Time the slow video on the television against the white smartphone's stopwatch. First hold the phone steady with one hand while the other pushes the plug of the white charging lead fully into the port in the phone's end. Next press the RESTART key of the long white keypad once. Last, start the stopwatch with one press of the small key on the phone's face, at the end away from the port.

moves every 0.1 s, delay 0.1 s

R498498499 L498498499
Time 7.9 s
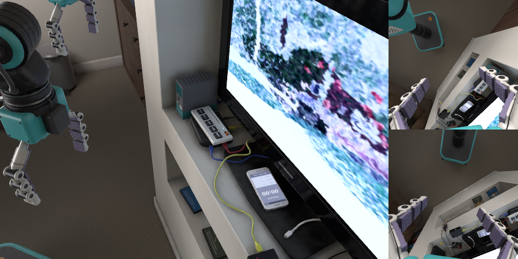C541 R442611349500600500536500593116e338522343 L428598445500600500536500593116e325517422

R498500499 L498500499
R498505499e502507500 L498505499e502506500
R499513499e502515500 L498512499e502514500
R499521500e502523500 L499520500e502522500
R499527500e502527500 L499527500e502526501
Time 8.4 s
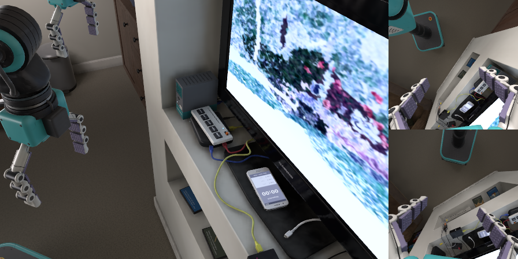C541 R442613349500600500536500593116e339524343 L428600445500600500536500593116e325518422

R499530500e502528500 L499530500e503527501
R498529499e502528500 L498529499e502527501
R498527499e502528500 L498527499e501527500
R498527499e502528500 L498527499e501527500
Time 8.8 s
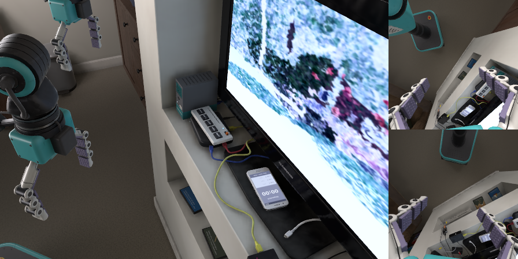C541 R442622349500600500536500593116e339533344 L428610445500600500536500593116e325527422

R498525499e501528500 L498525499e501527500
R499525499e501528500 L499525499e501527500
R499526500e502528500 L499526500e501527500
R499526500e501528500 L499525500e501527500
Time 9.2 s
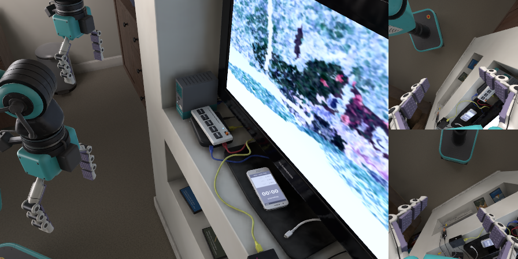C541 R442632349500600500536500593116e339542344 L428619445500600500536500593116e325536422

R498525500e501528500 L498525500e501527500
R498525499e501528500 L498525499e501527500
R498525499e501528500 L498525499e501527500
R499523499e501528500 L498523499e500527500
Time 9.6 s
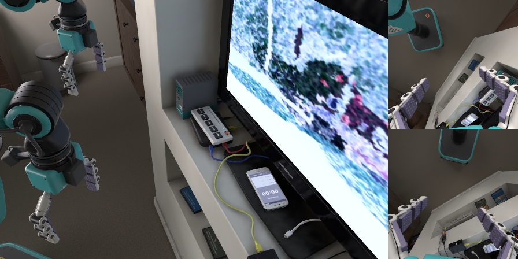C541 R442641349500600500536500593116e339551344 L428628445500600500536500593116e325545422

R499519499e500527500 L499518499e500527500
R499511499e500519500 L499511499e500519500
hold
hold
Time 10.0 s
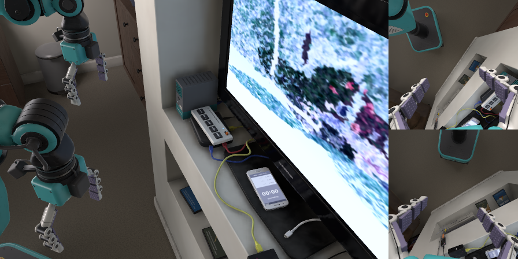C541 R442648349500600500536500593116e339559343 L428635445500600500536500593116e325554422

hold
hold
hold
L498499500
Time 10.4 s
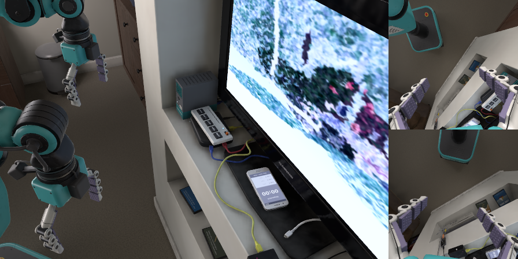C541 R442648348500600500536500593116e339560343 L428635445500600500536500593116e325554422

R500500501500500499495 L501499498500500499496
R505502504500498496500 L511502491500498498500
R513504507501496492487 L524505483500496496489
R521506510501493487500 L537508474499493493500
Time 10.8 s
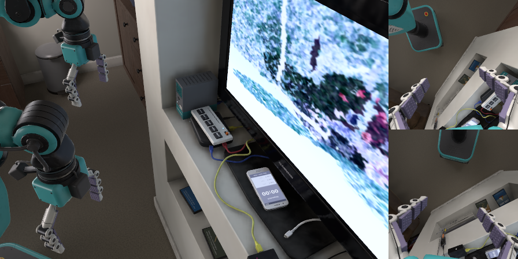C541 R443648349501600500536500593115e339560344 L429636444501600500536500593116e325554422

R526508513501491484492 L547511468499492491494
R528509515501491482500 L551512464499491490500
R529509516501490482492 L554512463499491490493
R530509516501490482500 L554512462499491490500
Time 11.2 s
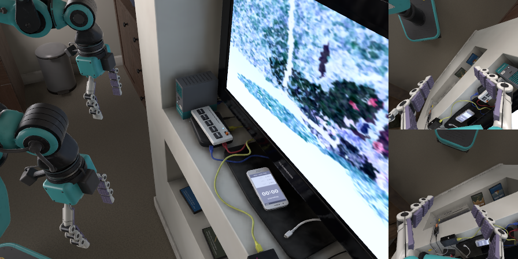C541 R451651353516599502527494596095e338560344 L443639435509600500527498596100e334553424

R531509516501490481491 L555512462498491489494
R531509516501490481500 L555512461498491489500
R530509516502490481492 L555512461498491489493
R530508516502490481500 L555512462499491489500
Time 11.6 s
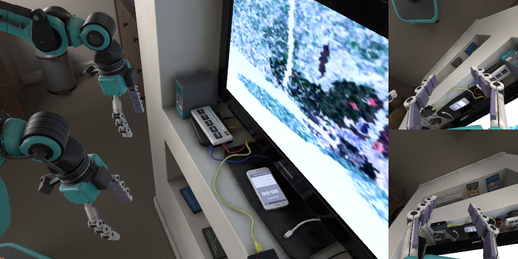C541 R461655358536593506514488598079e339560345 L462644423520598500517496598087e346554425

R530509516502490481492 L555512462499490489494
R530509516501491481500 L555512462499490489500
R530509516501491481492 L555511462499491489493
R530508516501490481500 L556512462498491489500
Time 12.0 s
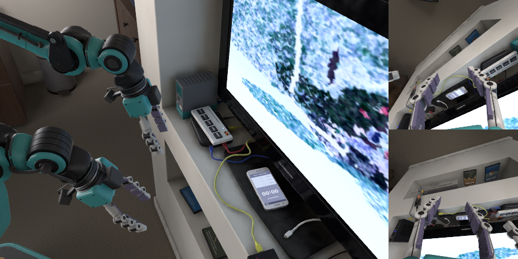C541 R472659364553584513500485599064e343562346 L480649411530595503505496600074e360556422

R530508516501490481492 L556512462498491489494
R530509516501490481500 L556512462499491489500
R529509516501490481492 L555512462499491489493
R529509516502490482500 L554511462499491489500
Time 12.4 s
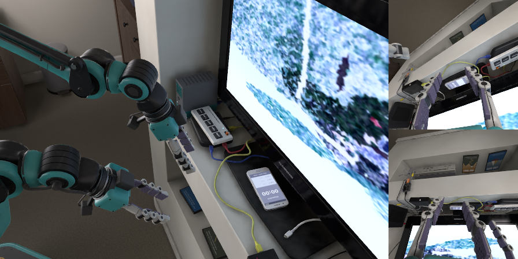C541 R482662370568571520486486598048e350566347 L499653399540591505494497600061e375562417

R529508515502490482491 L554511463499490489494
R529508515502490482500 L555511463499490489500
R529508516501490481492 L556512462499491489493
R529508516501490481500 L556512463499491489500
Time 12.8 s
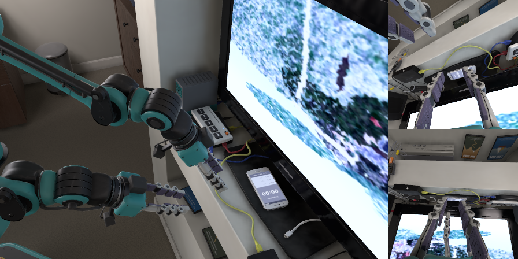C541 R492665375578555530472488595032e359572348 L518658387550586509483499599048e388571410

R529509516501491481492 L555511463499491489494
R529509515501491482500 L554511463499491489500
R531509516501491483497 L553512464499491490495
R534509517501492486500 L552516470499492490500
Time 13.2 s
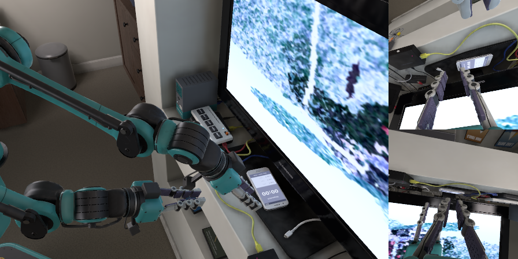C541 R503669381584537539460494591016e370582348 L536662374558581514473503596036e402586401

R536509518501494489500 L549520477499493492500
R533508516 L539521487500495493500
R526506513500498496500 L528519495
R515502508 L515511500500499497500
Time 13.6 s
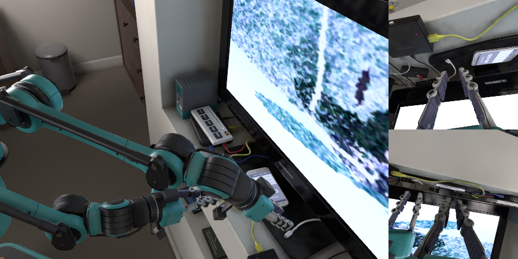C541 R515673387585526546453499588013e380595350 L553669366563576519465506594031e414610394

L506504501
hold
hold
hold
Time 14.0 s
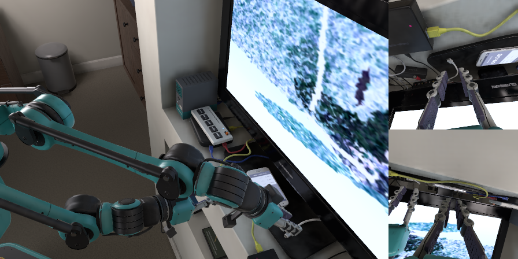C541 R519674389585524547452500588013e382599350 L557672366564574519464507593031e416618393

R500499499
hold
L497497500
L496496500
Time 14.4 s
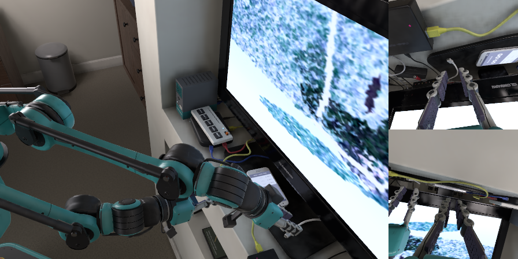C541 R519674389585524547452500588013e382599350 L558672366564574519464507593031e416619393

hold
hold
hold
hold
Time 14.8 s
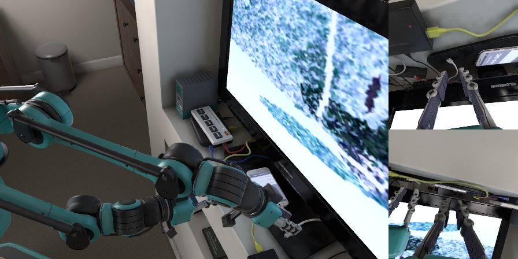C541 R519674389585524547452500588013e382599350 L557672366564574519464507593031e416617393

L499500500500500499500
L501503499
L502505498501500498500
L503506498501500498500
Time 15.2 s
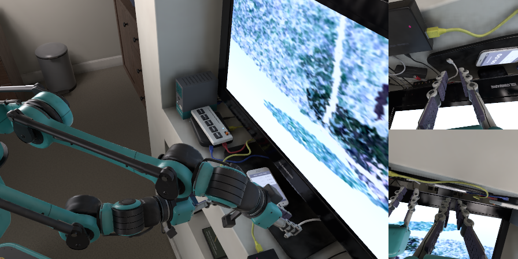C541 R519674389585524547452500588013e382599350 L557673366565574519465507593031e416617393

L501506498
L499507499
L498509500
L498511500
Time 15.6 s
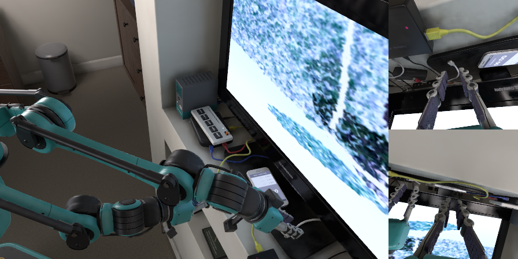C541 R519674389585524547452500588013e382599350 L559675365566573520465507593031e417620393

L498511500
L498508500
L498504500
hold
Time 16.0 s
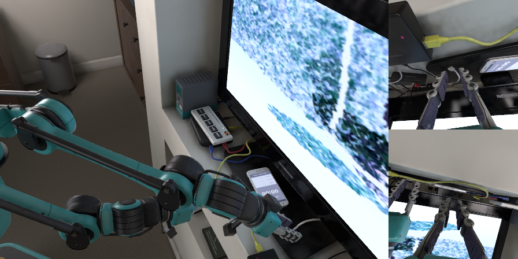C541 R519674389585524547452500588013e382599350 L559679365566572520465507593031e417621393

hold
L498499499500500500470
R499498500
hold
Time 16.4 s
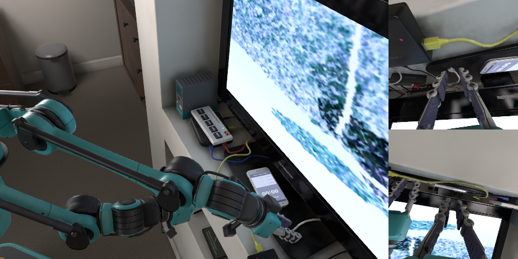C541 R519674389585524547452500588013e382599350 L558680365566572520465507593030e417621393

hold
hold
hold
hold
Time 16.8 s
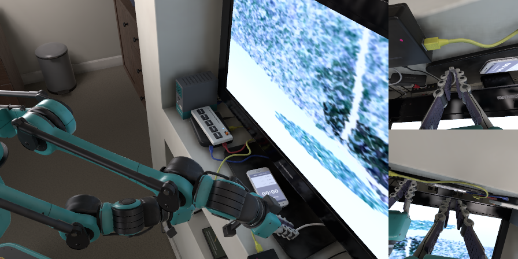C541 R519674389585524547452500588013e382599350 L558680365566572520465507593011e417622393

hold
L498495500500501500500
L498488501500504500500
L497483503502509500500
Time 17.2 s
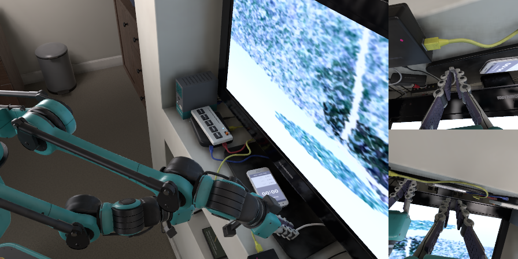C541 R519674389585524547452500588013e382599350 L558680365566572520465507593010e417621393

L496482505503515500500
L495485506504520500500
L495488506505522501500
L495489506505523501500
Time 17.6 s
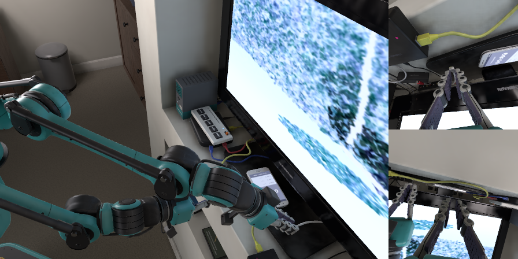C541 R519674389585524547452500588013e382599350 L558675367568572512478504598010e415611396

L495490506505524501500
L495489506505524501500
L494489506505524501500
L494489507505524501500
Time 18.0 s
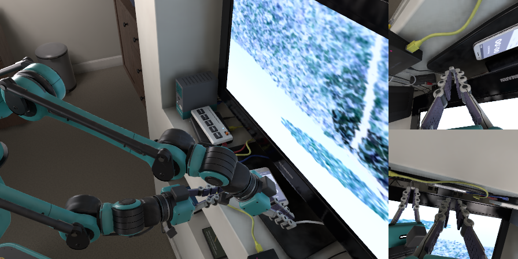C541 R519674389585524547452500588013e382599350 L557673369569573498505498600010e413603401

L494490506504524500500
R502498502500502501500 L495492506504524500500
R509499509499505503500 L495496505502525500500
R517501517498508506500 L495499505501525500500
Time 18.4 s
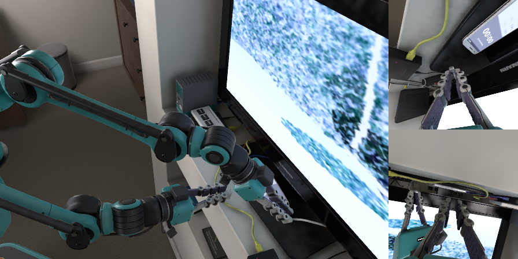C541 R519674389585524546452500588013e382599351 L555670371566574484531493595010e412598406

R524502525497512508500 L496501505500525499500
R529502529497514509500 L496502505499525499500
R531501530497515509500 L496502505499525499500
R534499528497513507500 L495502505499525499500
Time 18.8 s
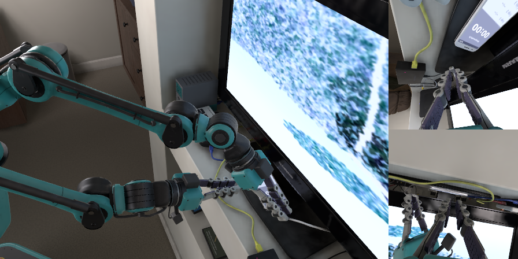C541 R526675396587533536462499593013e383602357 L554671373559574467556492582010e413599412

R536499525498510505500 L495502505499525499500
R534499520 L495502504499525499500
R529500515 L495502505499525499500
R520500509 L495502504499523499500
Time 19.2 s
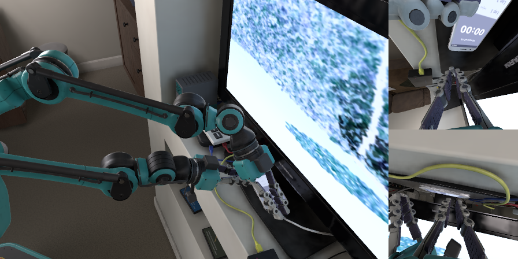C541 R538676405588540525474499596013e386614364 L553672375548573451577492564010e417605416

R510499504 L496501504499518499500
L496500502499513499500
hold
hold
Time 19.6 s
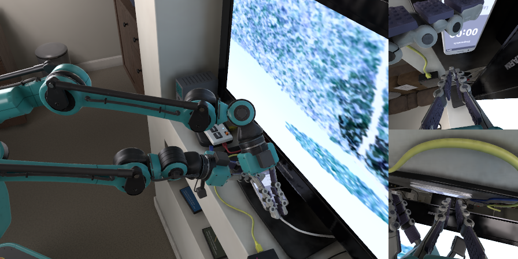C541 R544676407588541524474499597013e388622365 L552673376537572441589491545010e422616420

hold
R499498500
hold
hold
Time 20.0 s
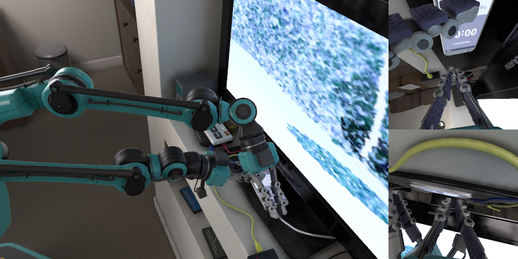C541 R544676407588540524474499597013e388622365 L552674376535572440590491543010e422618420

hold
R498496499
R497495499 L497498498
hold
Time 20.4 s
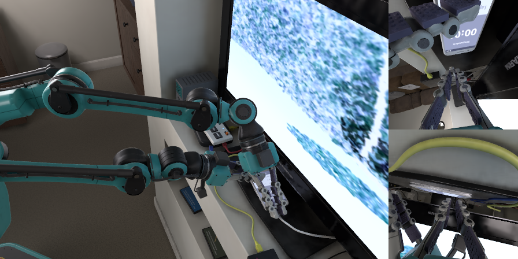C541 R544676408588540524474499597013e388622365 L552674376535572440590491543010e422618420

hold
hold
R498498499
hold
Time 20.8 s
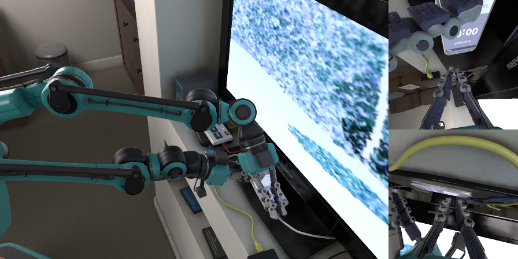C541 R543676407588540524474499597013e388621365 L552674376535572440590491543010e422617420

L498497500
R499499499
R499502500499500500500 L498498500
R499505500 L498499500
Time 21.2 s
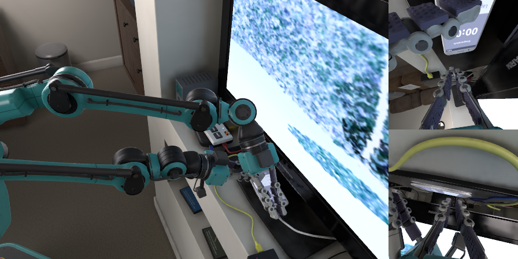C541 R543676407588540524474499597013e388621365 L552673376535572440590491543010e422617420

R499507500 L498500500499500501500
R499507499
R499506499 L497500499
R497504498
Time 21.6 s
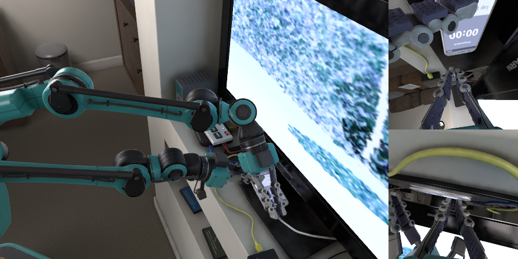C541 R544678407588541523474500597013e388623365 L552674376535572440590492543010e422618420

R494503497500499500500 L497500499
R490503495499497501500 L498500499500500501500
R488503494499495502500 L498501500
R486503493499494502500
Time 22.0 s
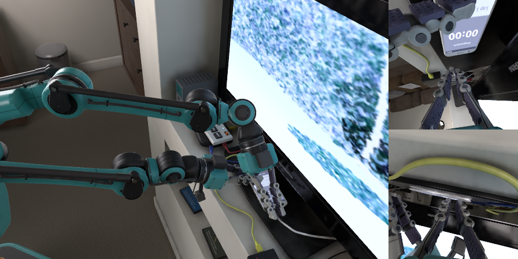C541 R542679407589539525473500596013e388622365 L551674376535572439590493543010e422618420

R485503492500493502500 L498501500499500501500
R484503492500493502500
R484503492499493502500 L498500500
R485503493499494501500 L498500500
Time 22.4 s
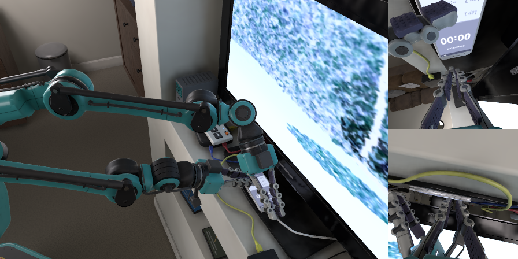C541 R538679405587539531467500594013e387616362 L551675376534572439590494543010e423619420

R487503494499495501508 L497500500500499501500
R491501496500496501500 L498500499
R495498498499497502505 L498501499
R499496499 L498501499499500501500
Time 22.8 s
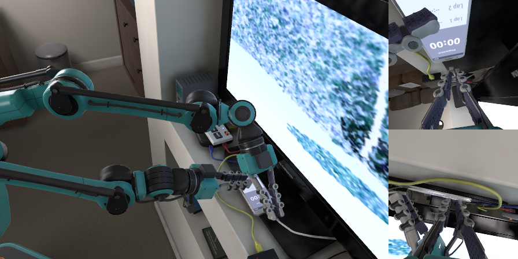C541 R534679403585539536461500592017e386612360 L551676376534572439590495544010e423619420

R502494501499499501490
R507494503500499499490 L497499500
R511496505501500497500 L497499500
R510501505 L497499500500500501500
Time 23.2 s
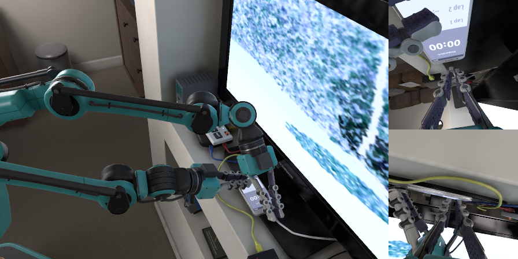C541 R535678403584540537460500592011e386612359 L551677376533571438590496544010e423619421

R506505504501500498500 L497500500
R501505501501499499500
R496503498501498499503 L497500499
R492503497500497500503 L498500499499500501500
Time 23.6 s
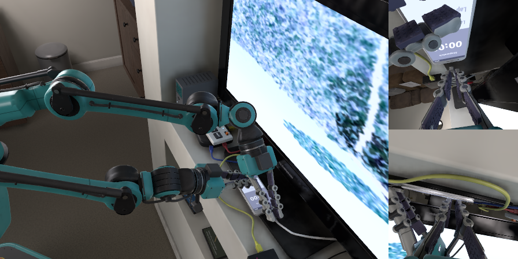C541 R538679404585537537460500592011e388616360 L550677376533572438590497544010e423620421

R490503495499496501500 L498501499
R490503495499495501500 L498501500
R491503495
R493503496500497501500 L498501500500499501500
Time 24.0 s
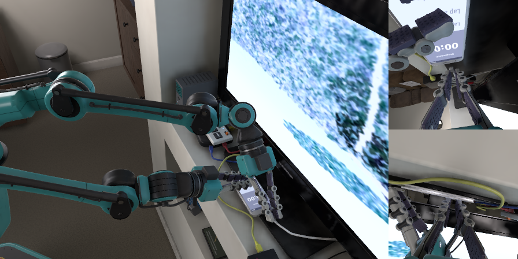C541 R536679403584536540456501590014e387614359 L550678376532571438590498544010e423621421

hold
R497504499 L498501499
R497506499499499502500 L498500499
R498508499 L498500499499500500500
